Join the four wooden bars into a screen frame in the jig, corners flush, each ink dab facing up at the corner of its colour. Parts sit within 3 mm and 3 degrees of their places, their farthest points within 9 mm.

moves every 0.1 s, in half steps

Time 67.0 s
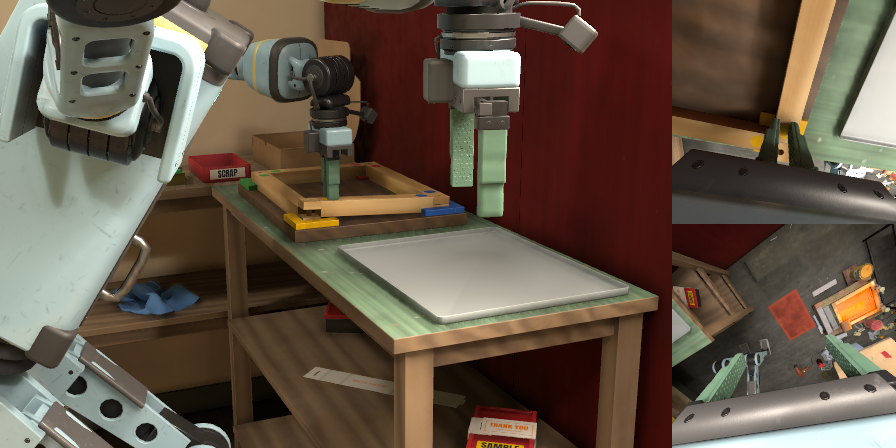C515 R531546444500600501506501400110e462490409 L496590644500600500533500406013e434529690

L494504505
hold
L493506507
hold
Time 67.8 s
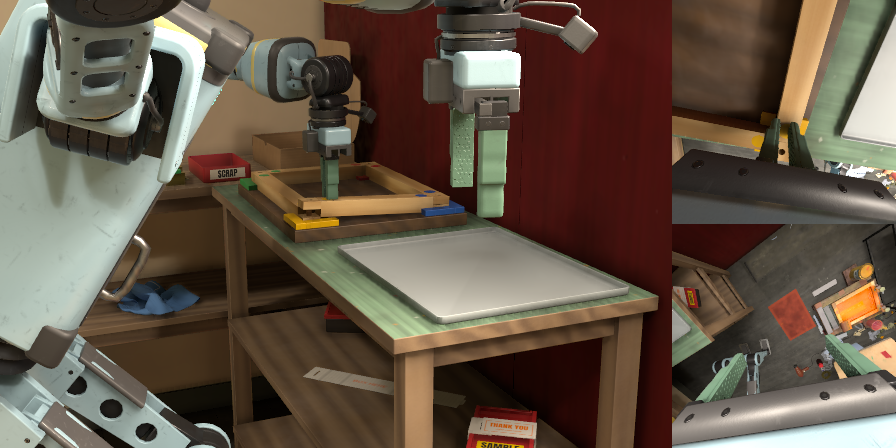C515 R531546444500600501506501400110e462490409 L495590644500600500533500406013e433529690

L500508496
hold
hold
L500516496
L500522496
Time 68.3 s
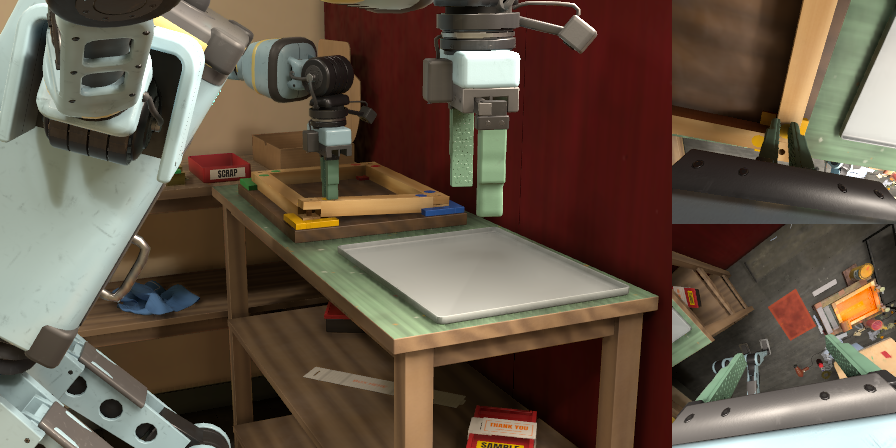C515 R531546444500600501506501400110e462490409 L495590644500600500533501406013e434529690

L500526496
L500532496
L500536496
L500538496
hold
L500540496
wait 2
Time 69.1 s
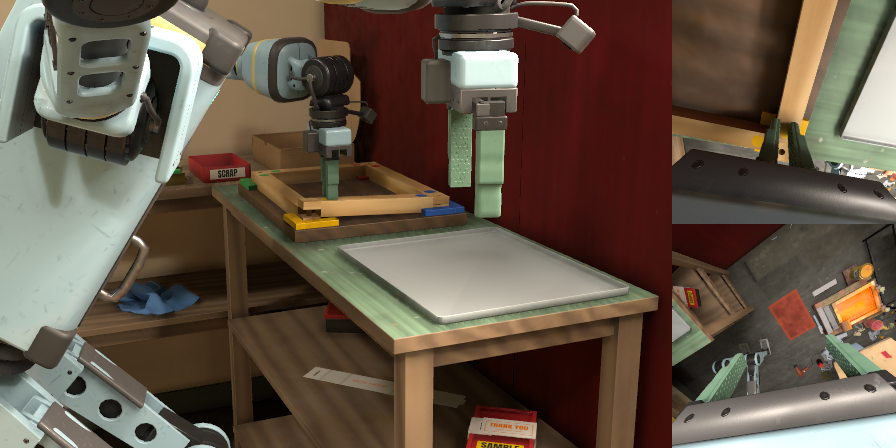C515 R530546444500600501506501400110e462490409 L495590644500600501533501406013e434529690

L500520496
L502502496
L503500494
L505500493
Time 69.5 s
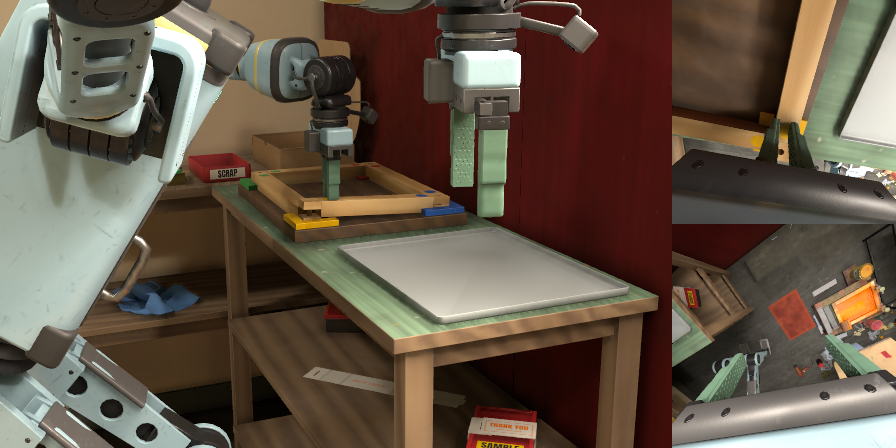C515 R531546444500600501506501400110e462490409 L496590644499600500533500406013e435529690

L508498495
L508498497
L506500499
hold
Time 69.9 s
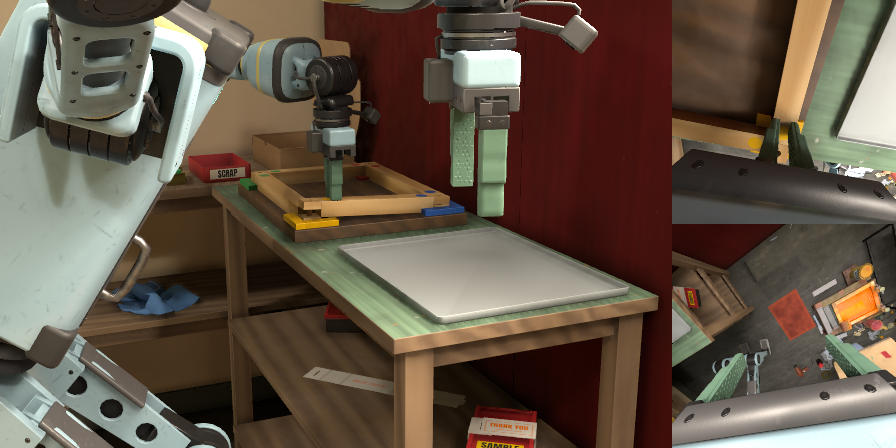C515 R531545444500600501506501400110e462490409 L497590643499600500533500406013e436529690

L498500500
L494500503
L492502505
L492502505
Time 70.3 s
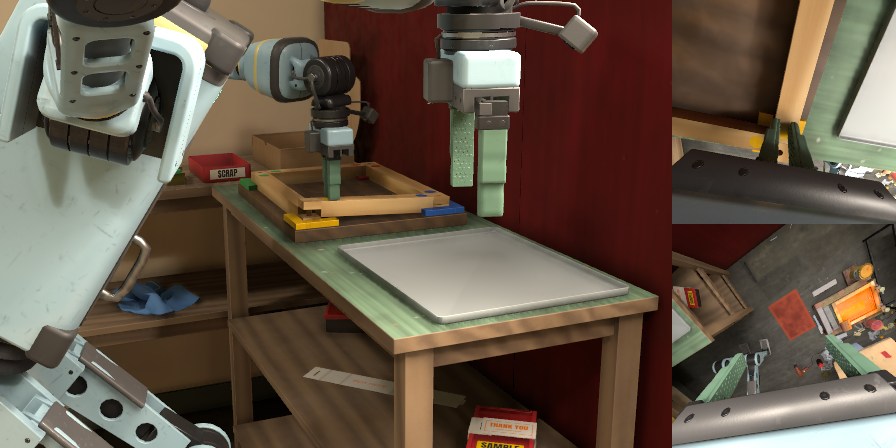C515 R531546444500600501506501400110e462490409 L496590644500600500533500406013e435529690

hold
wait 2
L498512500
L498520500
L498526500
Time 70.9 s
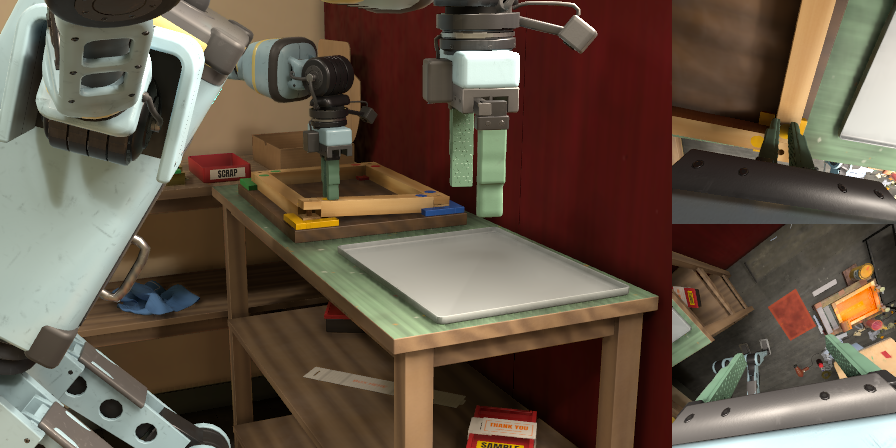C515 R531546444500600501506501400110e462490409 L496590644500600500533500406013e434529690

L498532500
L498536500
L498540500
L498542500
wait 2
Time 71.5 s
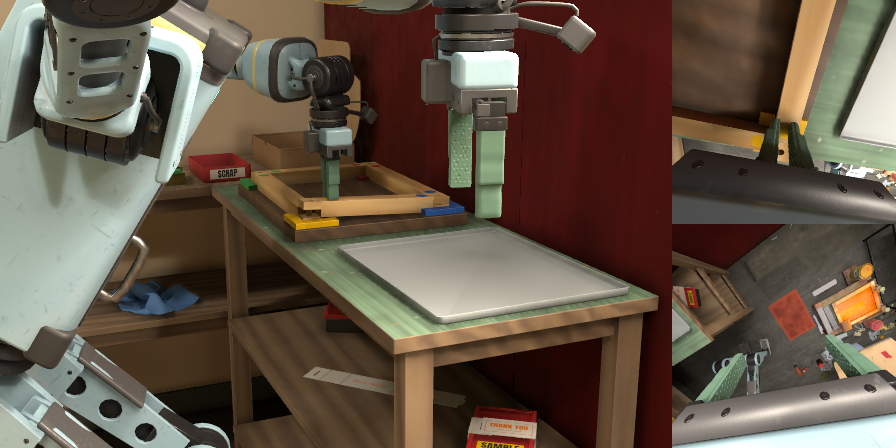C515 R530546444500600501506501400110e462490409 L496590644500600500533500406013e435529690

L498530500
L498516500
L500494502
L508474503
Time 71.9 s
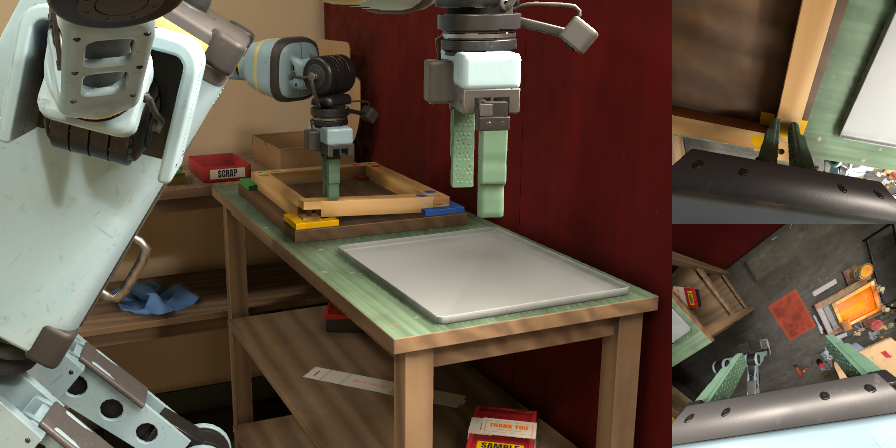C515 R531546444500600501506501400110e462490409 L496589644499600500533500406013e435529690

L531472509
L554484517
L577496525
L593498532e570490492
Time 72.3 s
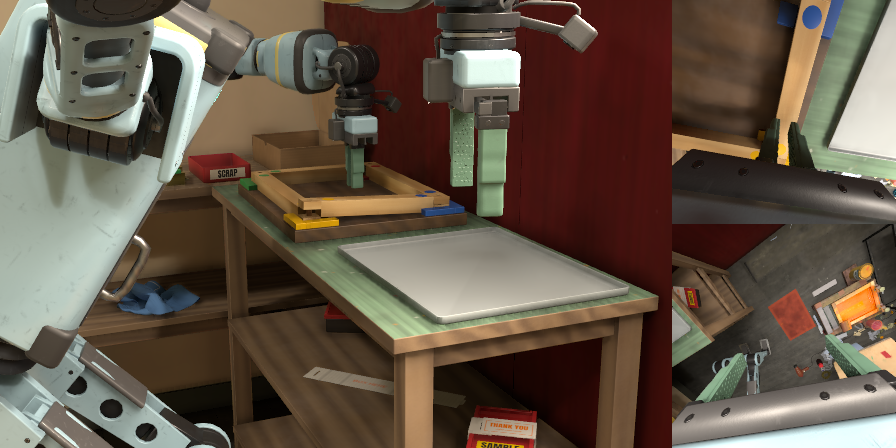C515 R531545444500600501506501400110e462490409 L509586649499600500533500406013e442528689

L599500533e575486485
L601498533
L599500533
L593502532
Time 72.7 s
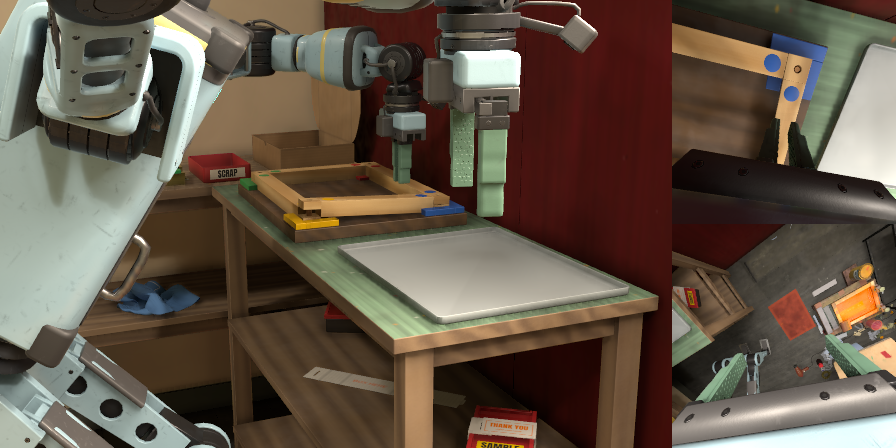C515 R531546444500600501506501400110e462490409 L531586656499600500533500406013e458526685

L575504526
L556510519
L533522511
L512532505
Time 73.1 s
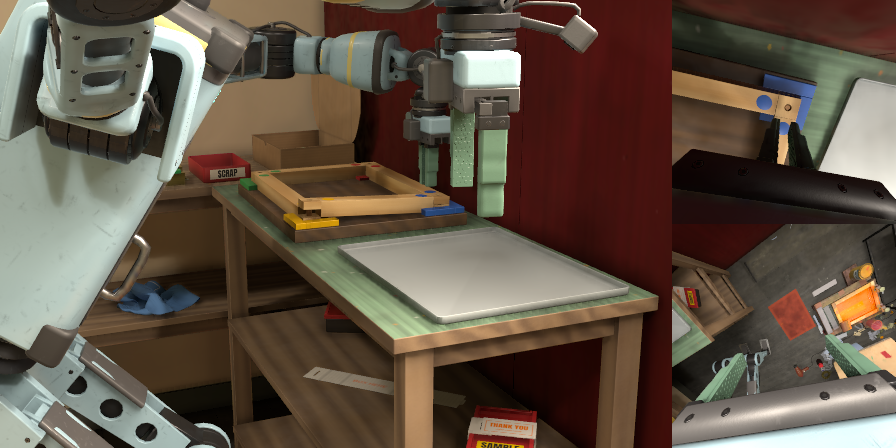C515 R531546444500600501506501400110e462490409 L541589660499600500533500406013e468527681

L504530502
L502524502
L500522500
L500520500
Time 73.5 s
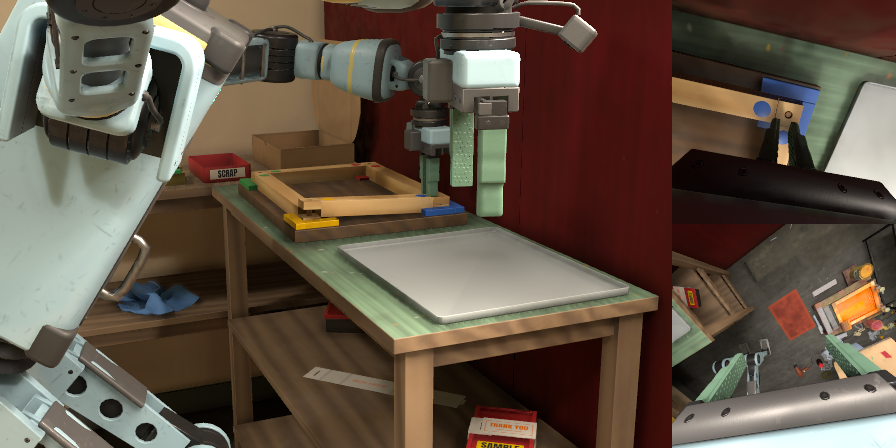C515 R531545444500600501506501400110e462490409 L542593660500600500533500406013e469528681

L500528500
L500536500e506502497
L500540500
L500544500
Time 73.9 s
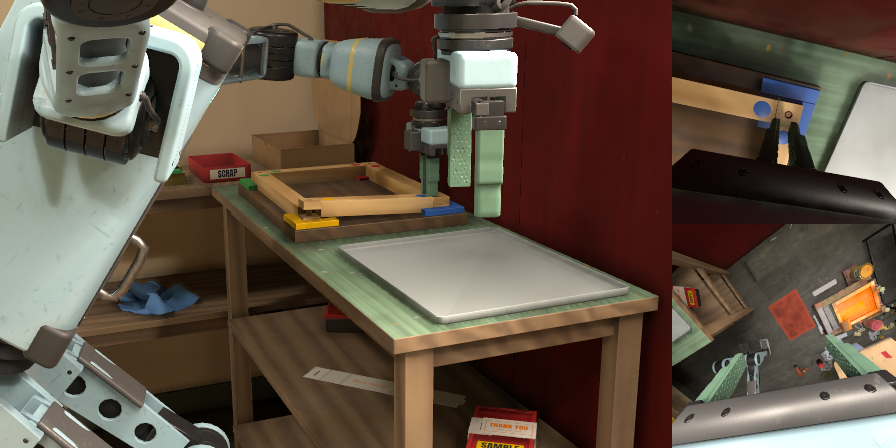C515 R530546444500600501506501400110e462490409 L542593660500600500533500406013e469527681

L500546500
hold
hold
L502548500
L502550500
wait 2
L500538500
L500524500
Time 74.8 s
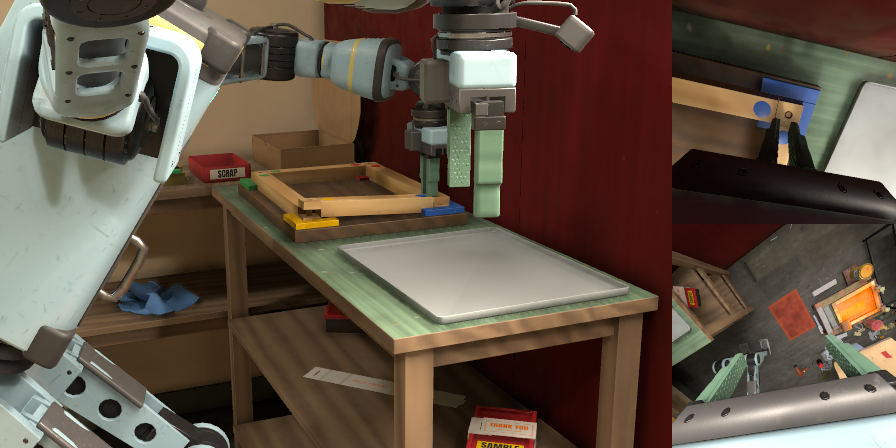C515 R530546444500600501506501400110e462490409 L542593660499600500533500406013e470528681

L500500500
L494478499
L475470490
L450480482
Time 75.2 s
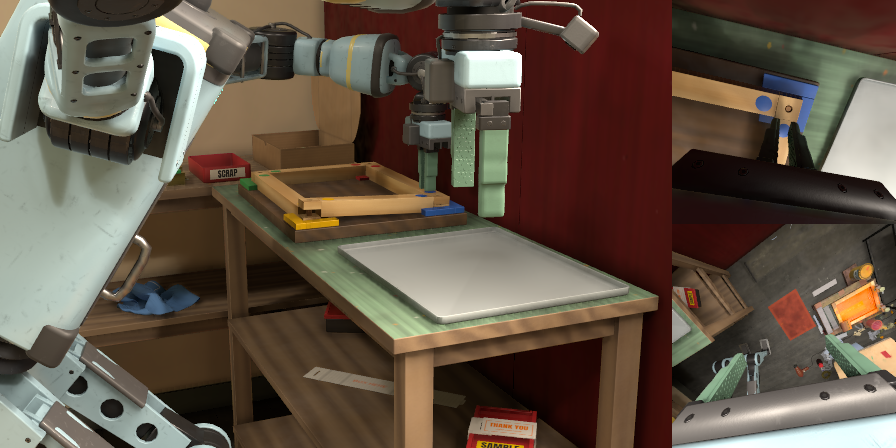C515 R531546444500600501506501400110e462490409 L540590659499600500533500406013e467527682

L427494474
L411498468
L401500467
L397500465
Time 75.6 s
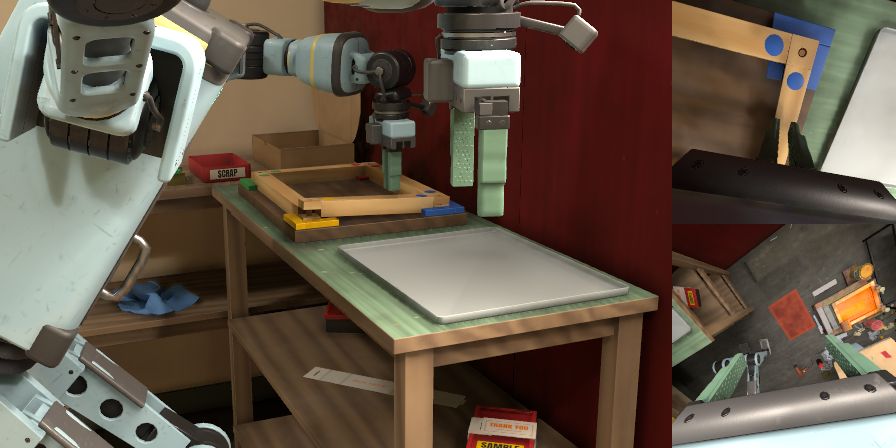C515 R531546444500600501506501400110e462490409 L521589653500600500533500406013e453527687

L396502463
L401502465
L413502470
L425504474
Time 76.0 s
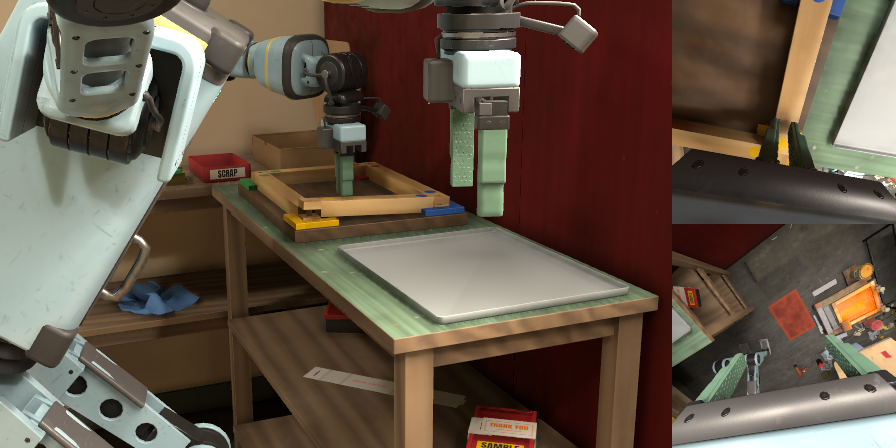C515 R531546444500600501506501400110e462490409 L502589646500600500533500406013e437528690

L450514482
L473526490
L490530497
L490540497
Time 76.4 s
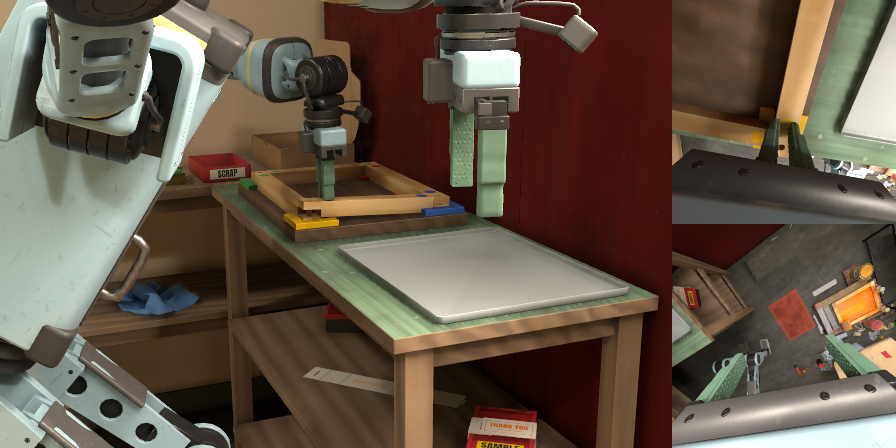C515 R531546444500600501506501400110e462490409 L494590643501600501533500406013e433528690

L492550499
L492558499
L502502504500500500500
hold
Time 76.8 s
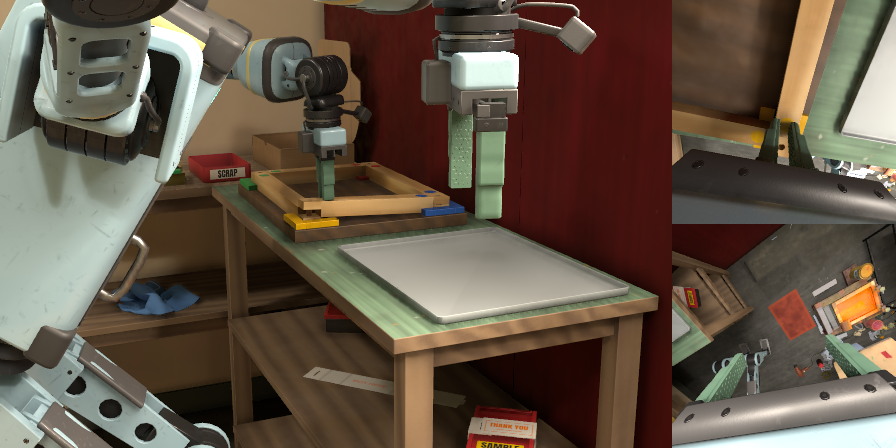C515 R531546444500600501506501400110e462490409 L494590643501600501533501406013e433529690

hold
hold
hold
L500506500
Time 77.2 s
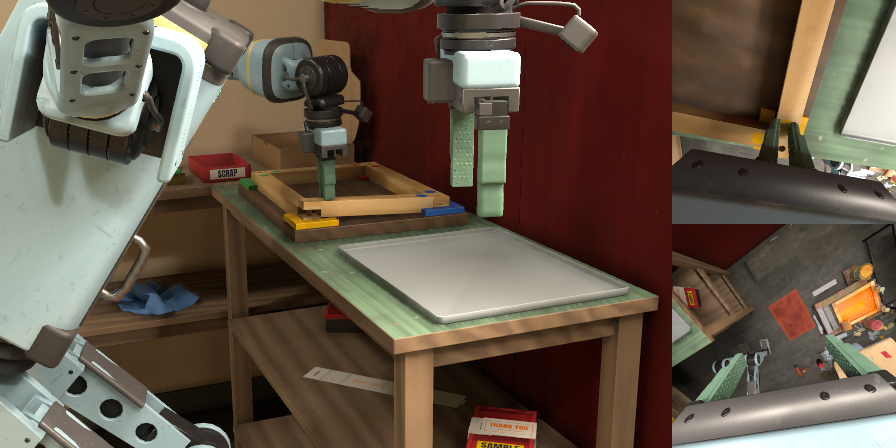C515 R531546444500600501506501400110e462490409 L494590643502600501533500406013e432528690

hold
L502508498
L506508495
L508508495
L510508495
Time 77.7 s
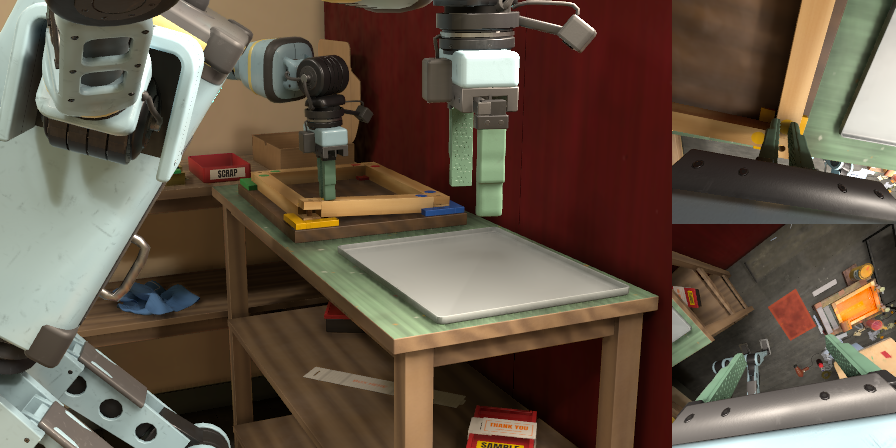C515 R531545444500600501506501400110e462490409 L494590643501600501533501406013e433528690

L510508495
hold
L508508497
L504508500
L500510500
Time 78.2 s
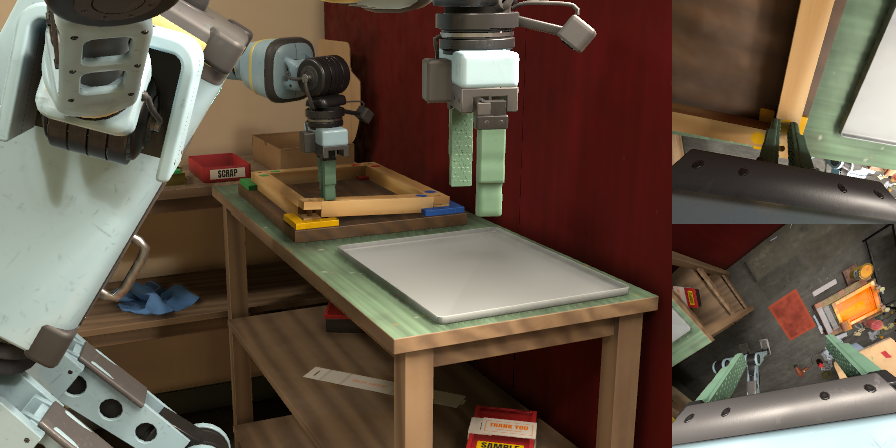C515 R531546444500600501506501400110e462490409 L494590643501600501533501406012e434528690

L498510500
hold
hold
L500518500
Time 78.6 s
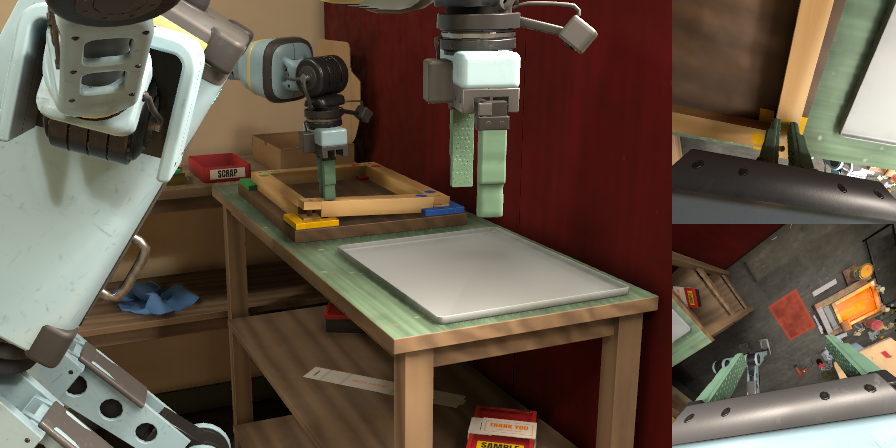C515 R531546444500600501506501400110e462490409 L494590643502600501533500406012e433528690

L498522500
L498528502
L498532502
L498536502
L498538502
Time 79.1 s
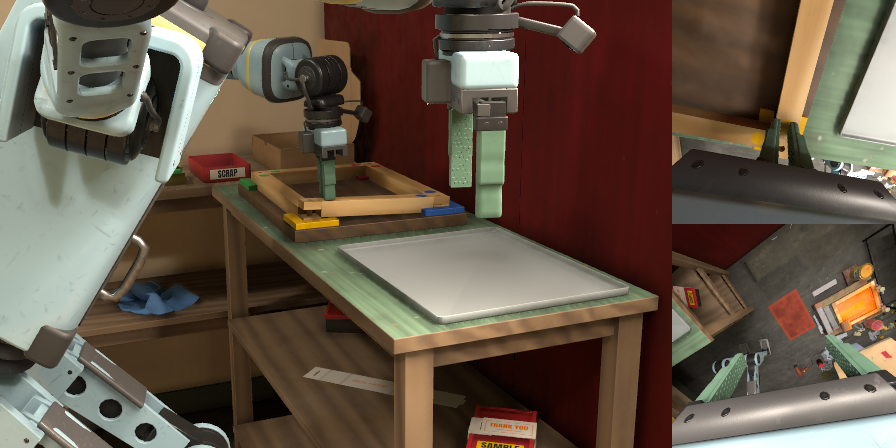C515 R530546444500600501506501400110e462490409 L494590643503600501533500406012e433528690

L498540502
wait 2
L498520502
L498502502
L496500502
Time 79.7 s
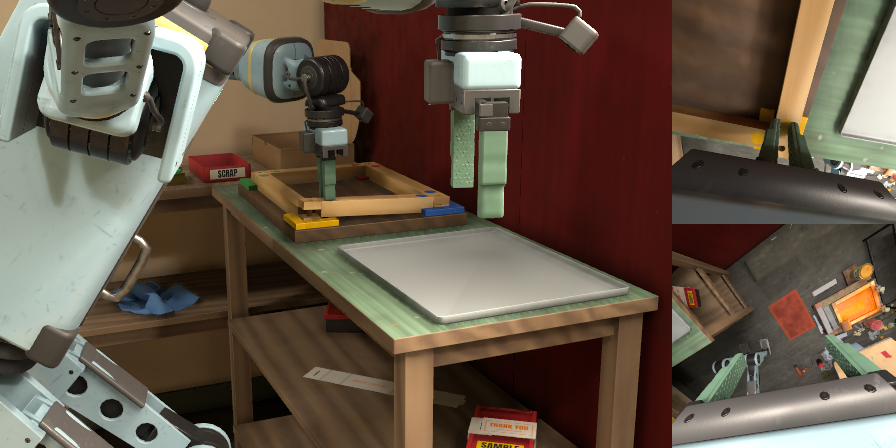C515 R531546444500600501506501400110e462490409 L494590643501600501533500406014e433529690

L496500504
L497500506
L497500506
hold
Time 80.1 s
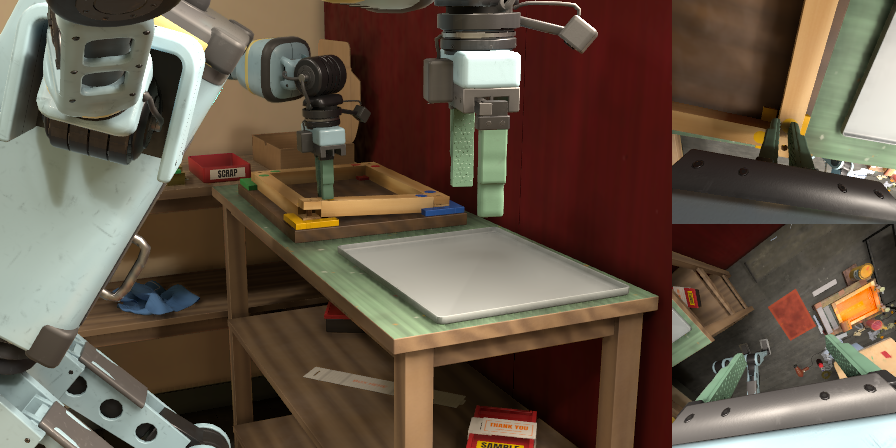C515 R531546444500600501506501400110e462490409 L493590644502600501533500406013e431528690

hold
L502500500
L504502498
L506502495
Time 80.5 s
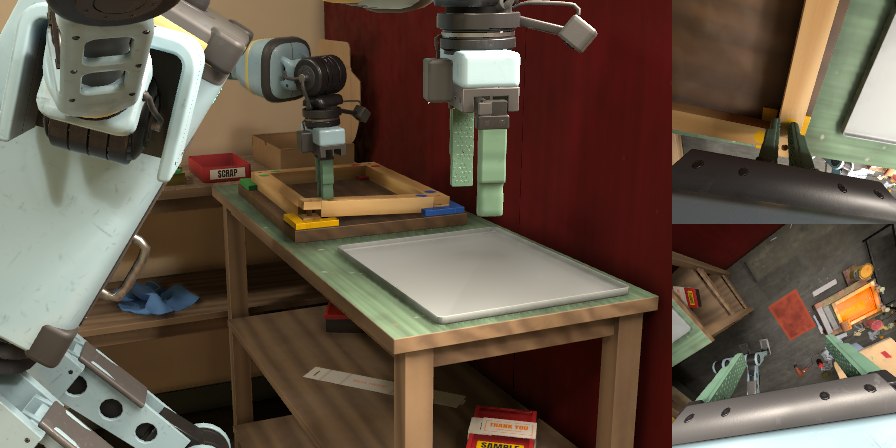C515 R531545444500600501506501400110e462490409 L493590644502600501533501406013e431528690

L506504495
hold
hold
L504510498
L504518498
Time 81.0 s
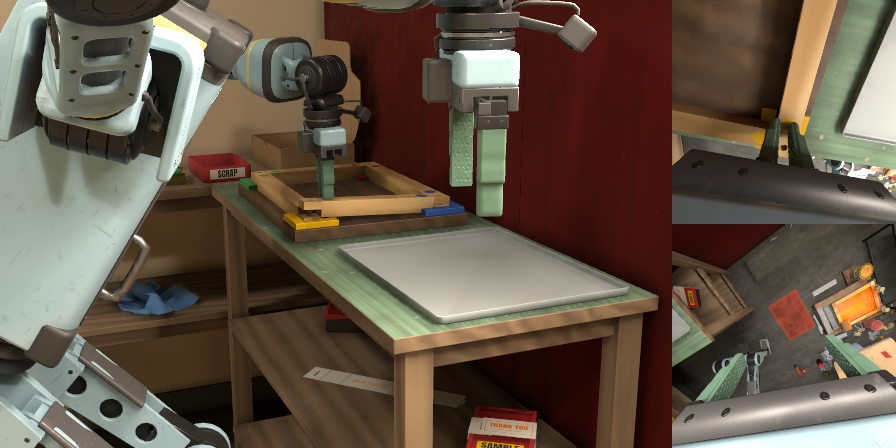C515 R531545444500600501506501400110e462490409 L494590644501600501533501406013e432528690

L504524498
L504528498
L504534498
L504536498
L504538498
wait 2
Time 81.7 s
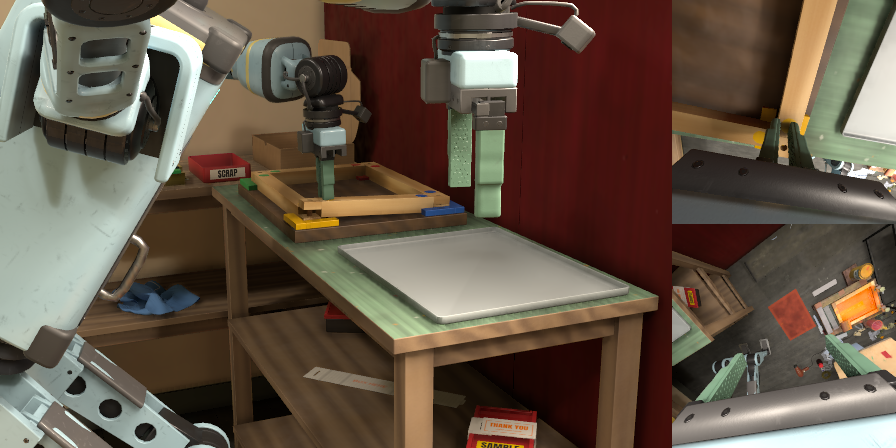C515 R530546444500600501506501400110e462490409 L494590644501600501533501406013e432528690

L504522498
L504508498
L504502498
L504500496500500498500
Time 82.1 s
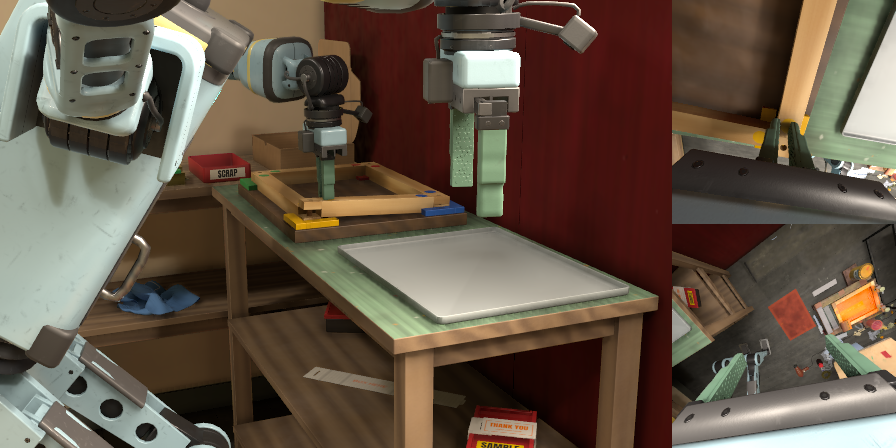C515 R531546444500600501506501400110e462490409 L494590643501600501533501406013e433528690

L505500493498500500500
L503498492498500504534
hold
L502500500
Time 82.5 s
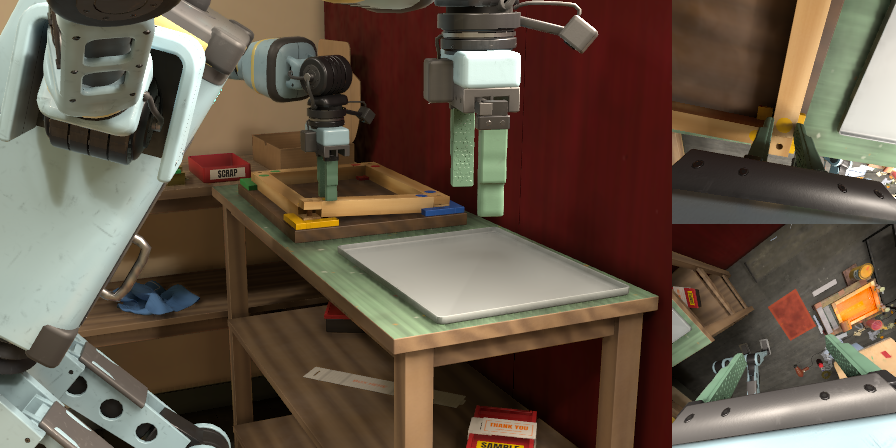C515 R531546444500600501506501400110e462490409 L494590642499600500533500406036e435529690

hold
L500500500
hold
L500502500
L500510500
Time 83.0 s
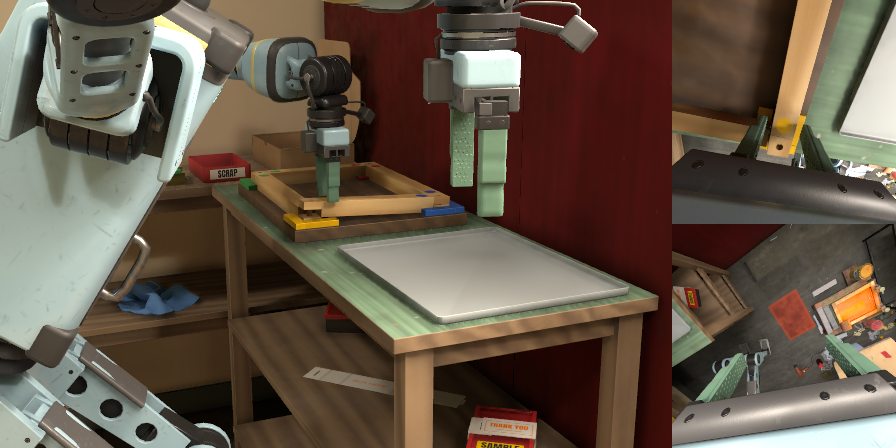C515 R531546444500600501506501400110e462490409 L494590642499600500533500406047e435529690

L500518500
L500518500
L500514500
hold
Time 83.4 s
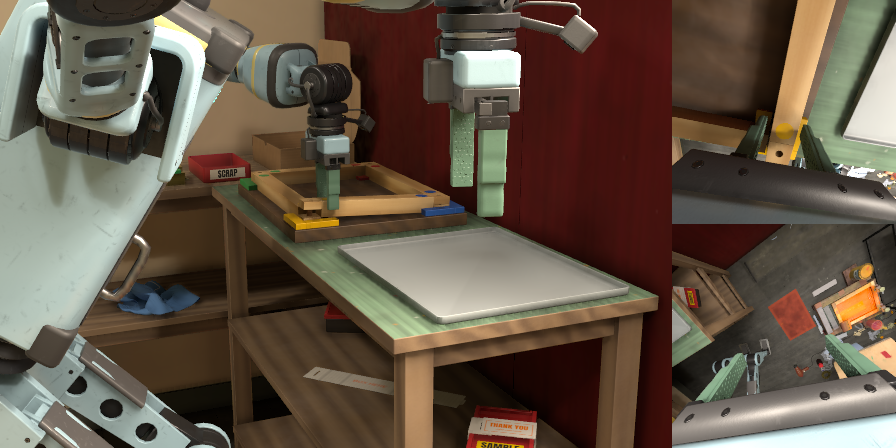C515 R531546444500600501506501400110e462490409 L494594642499600500533501406047e435529690

hold
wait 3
L500500502
hold
hold
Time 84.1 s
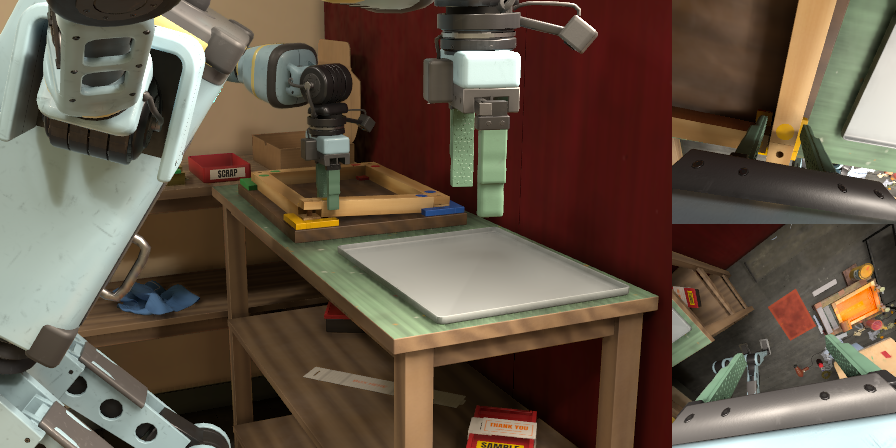C515 R531546444500600501506501400110e462490409 L494593643499600500533500406047e435529690

hold
L500500500500500500460
L500500500500500500460
L500500500500500500460
L500502502500500500467
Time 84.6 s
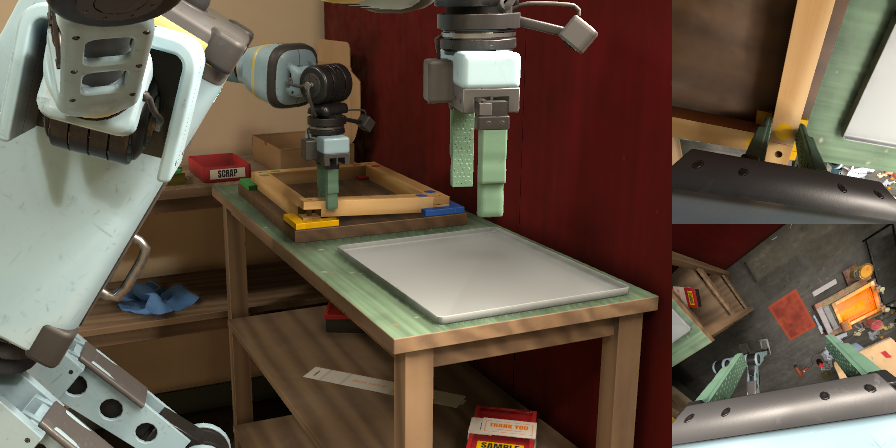C515 R531546444500600501506501400110e462490409 L494593642499600500533500406032e435529690

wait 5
L500500502
L498500504
L499500506
hold
hold
hold
hold
L499500508
L499500510
L499502512
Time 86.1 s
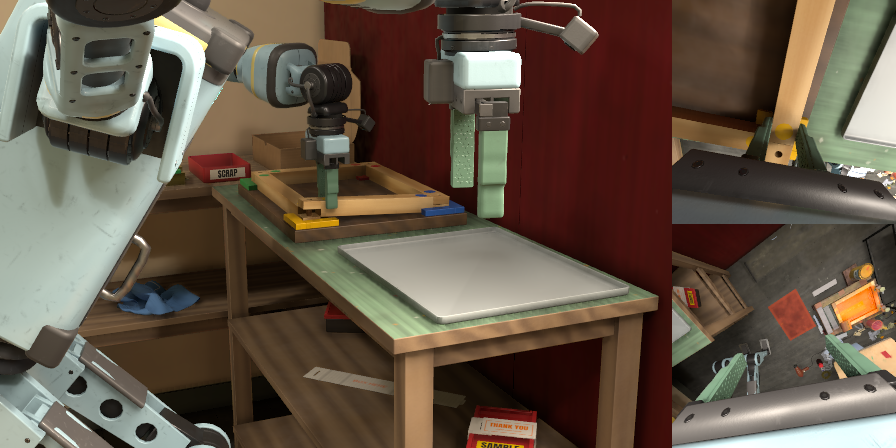C515 R531546444500600501506501400110e462490409 L494593643499600500533500406032e434529690

hold
hold
L501500510
L501498510
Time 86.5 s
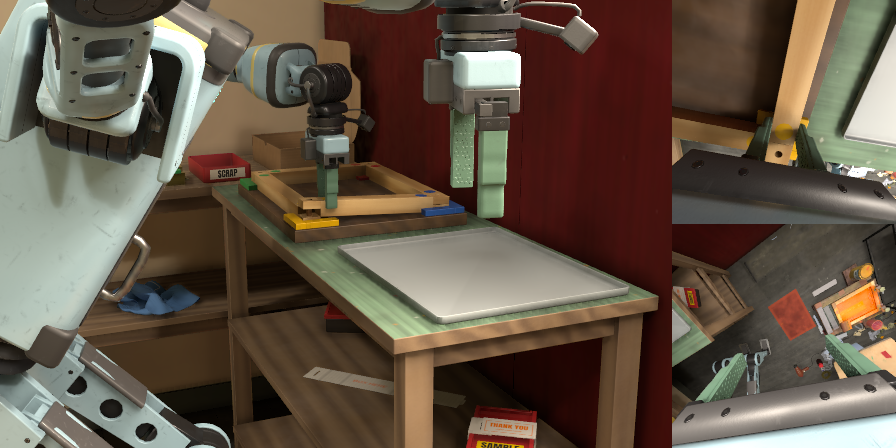C515 R531546444500600501506501400110e462490409 L494593643499600500533500406032e434529690

L501496508
L501494508
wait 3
L501498510
L499498510
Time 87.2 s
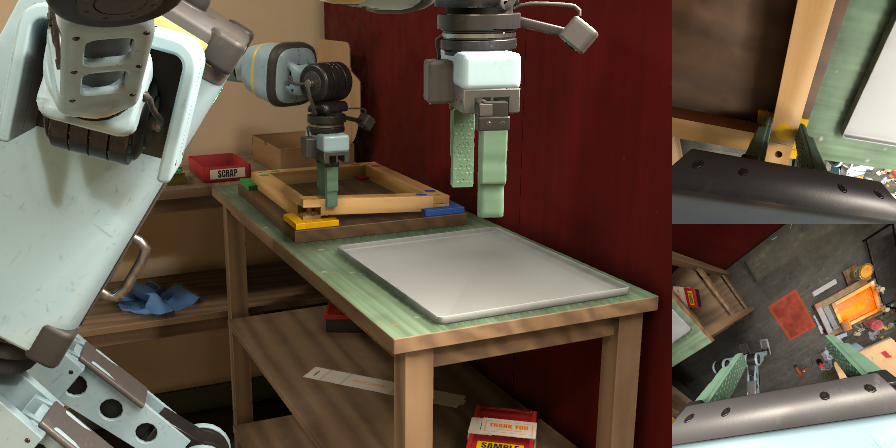C515 R531546444500600501506501400110e462490409 L494593643499600499533499406032e434529690

L499498512
hold
L499498512
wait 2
L501502510
L501504508
L501506506502498500500
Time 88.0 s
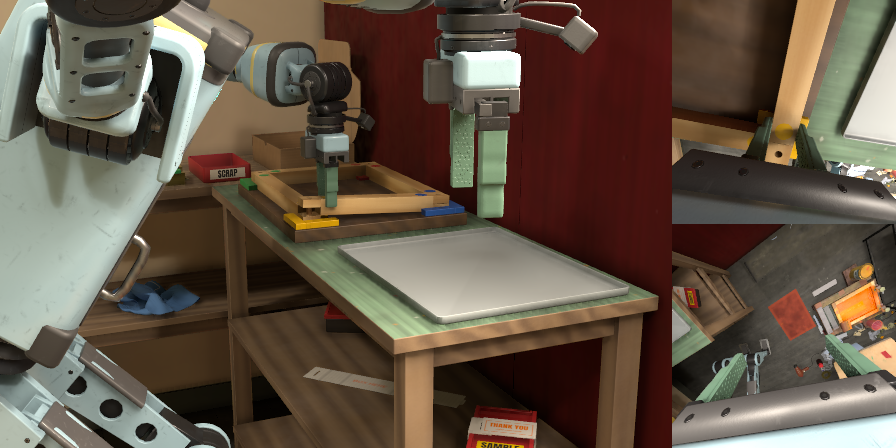C515 R531546444500600501506501400110e462490409 L494593643499600499533500405032e434529690

L498504504
L498502502
L500502502500498500540
L500502502500498500540
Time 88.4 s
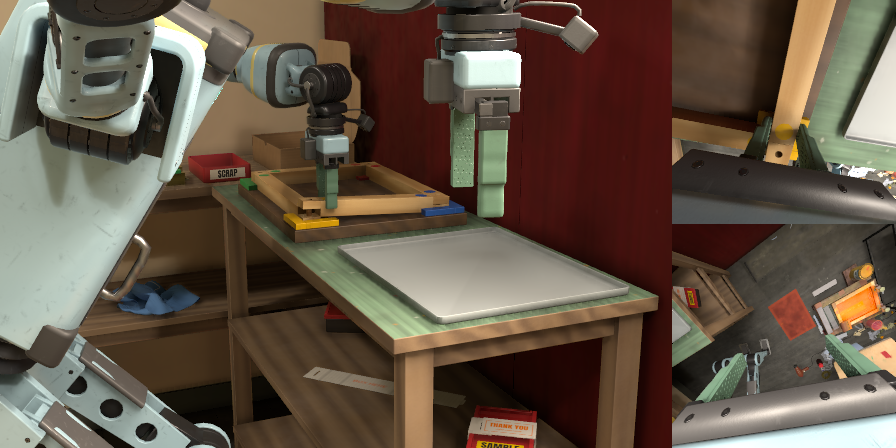C515 R531546444500600501506501400110e462490410 L494593643499600500533500406042e434529690

L500500500500498500538
L500500498
hold
hold
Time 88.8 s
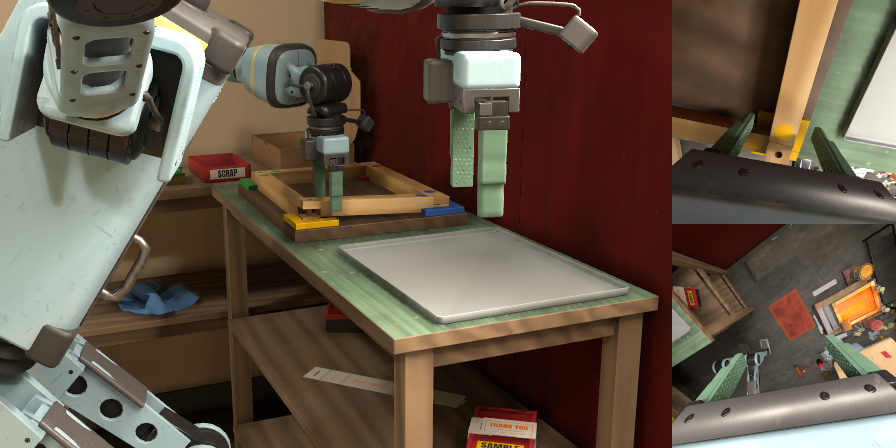C515 R531546444500600501506501400110e462490409 L494594643499600500534500406080e434529690

L500500500500502500500
L498500500500504500500
L496502500500508500500
L494502499500516500500
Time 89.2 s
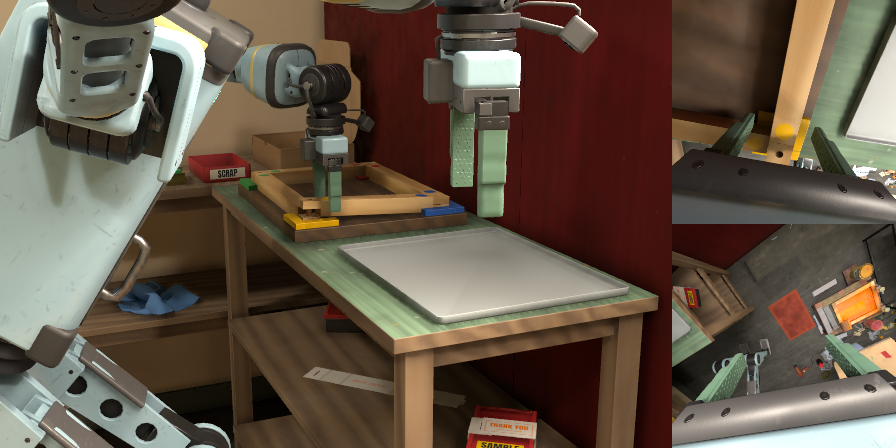C515 R531546444500600501506501400110e462490409 L494594643499600500530500405080e434529690

L492502499500524500500
L488504499500530500500
L486504499500534500500
L488504499500534500500
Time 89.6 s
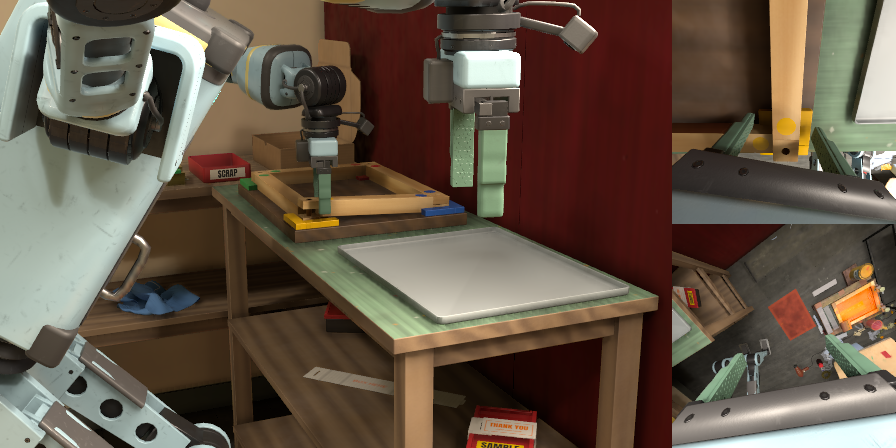C515 R531546444500600501506501400110e462490409 L492594643499600500512500401080e432529690

L488504497500536500500
L488504497500536500500
L488504499500534500500
L486504499500534500500
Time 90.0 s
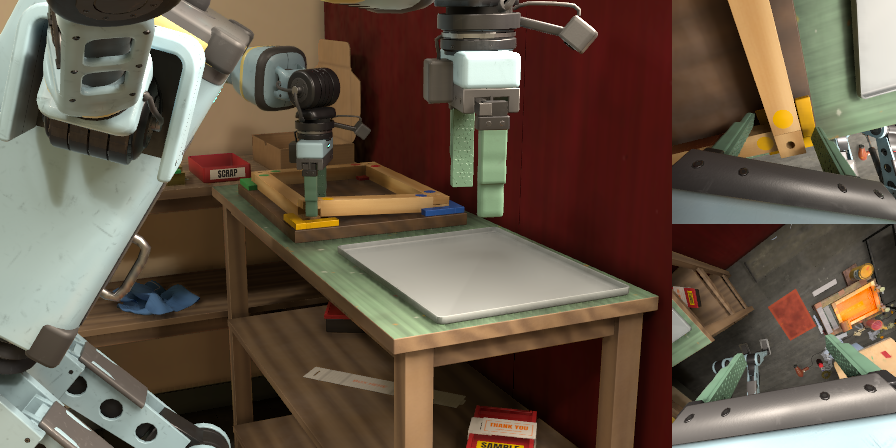C515 R531546444500600501506501400110e462490409 L489595642499600500482500402080e430528690

L488502499500532500500
L490502499500528500500
L492502499500522500492
L494502499500516500500
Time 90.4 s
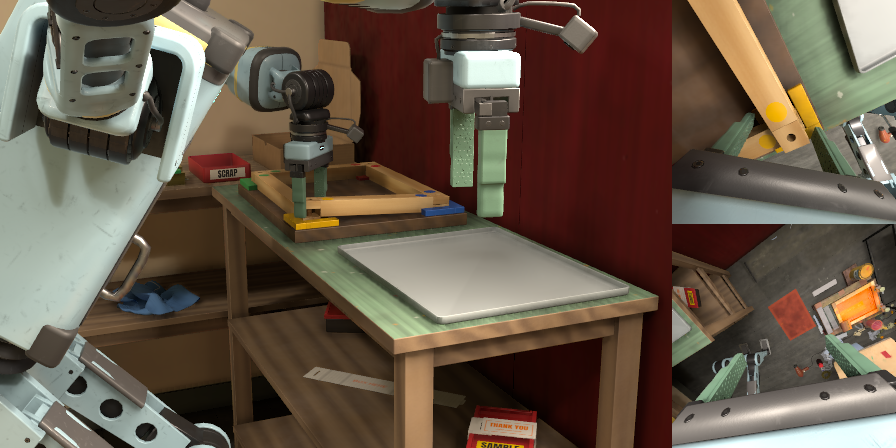C515 R531546444500600501506501400110e462490409 L486596642499600500461500408076e428528690

L496502500500510500500
hold
L500500500
hold
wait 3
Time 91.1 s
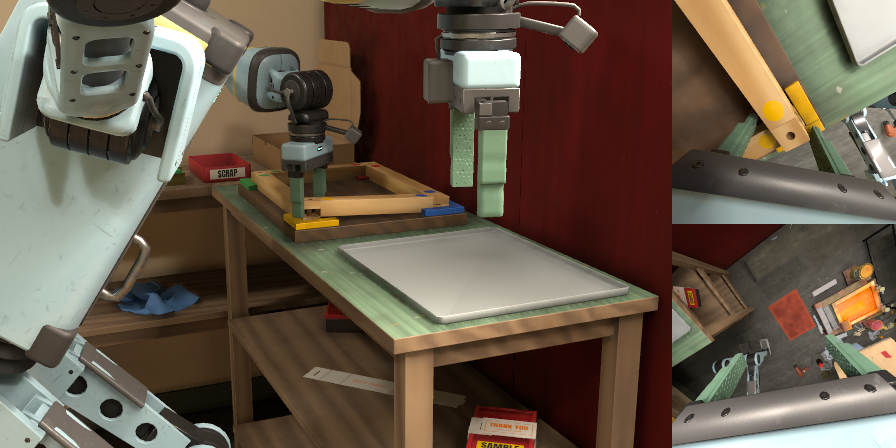C515 R531546444500600501506501400110e462490409 L486596642499600500457500410072e427528690

L500492500
L500480500
L500468500
L502462500500500500460
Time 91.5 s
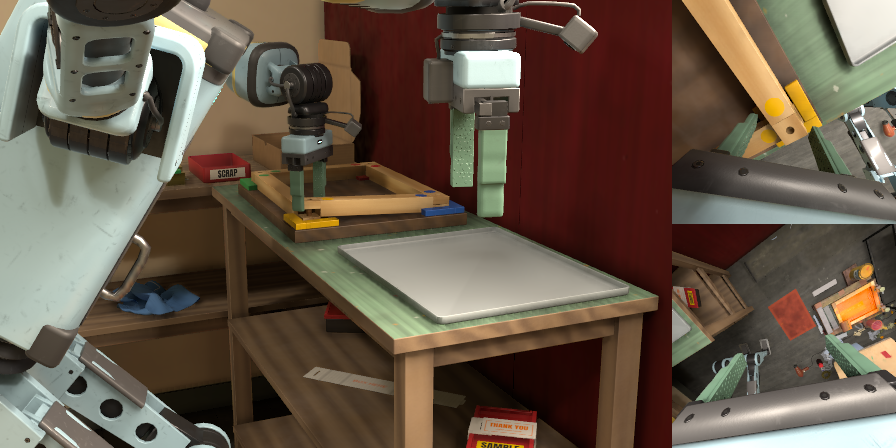C515 R531546444500600501506501400110e462490409 L486592642499600500457500410072e426527690

L514470501500500502460
L524480502500500502460
L524490502500500500460
L518498500500500500461
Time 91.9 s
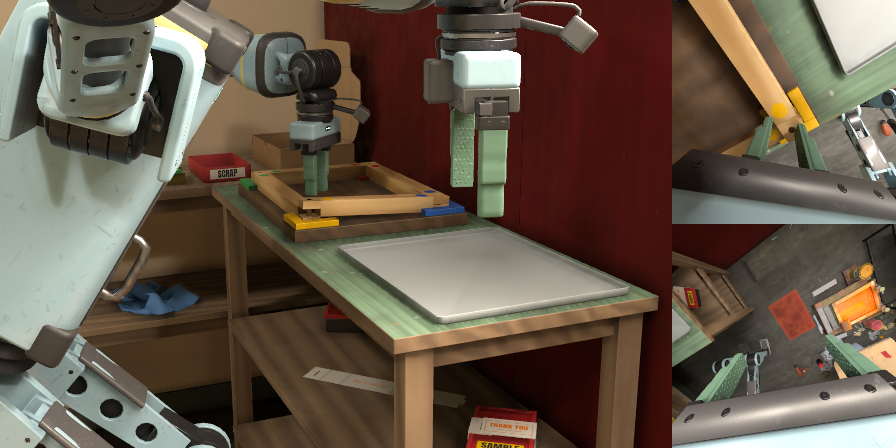C515 R531546444500600501506501400110e462490409 L490587642499600500457500410025e430528690

L510504501
L504508500
L500514500
L500516500
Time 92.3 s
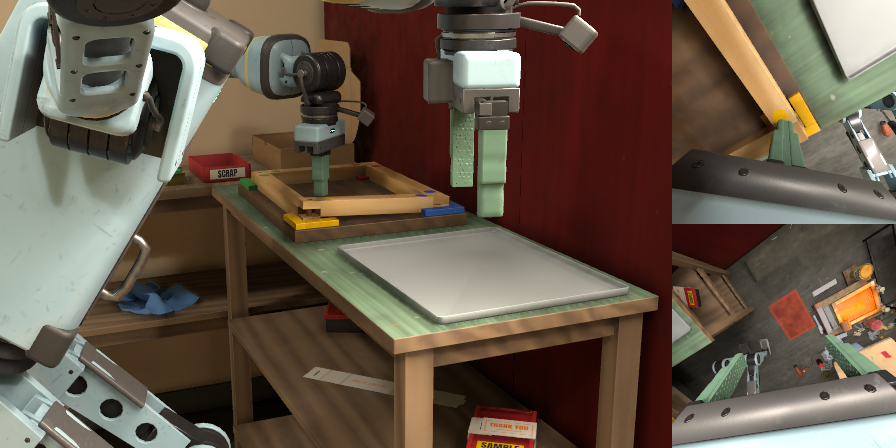C515 R531546444500600501506501400110e462490409 L491589642498600500457500410000e432528690

L500516500
L500516502
L500522502
L502530502
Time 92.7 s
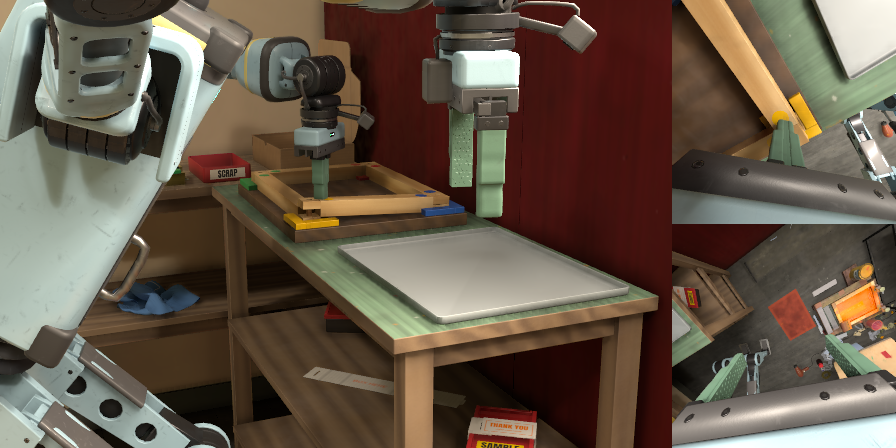C515 R531546444500600501506501400110e462490409 L491590642499600500457500410000e432528690

L502534504
L502538504
hold
hold
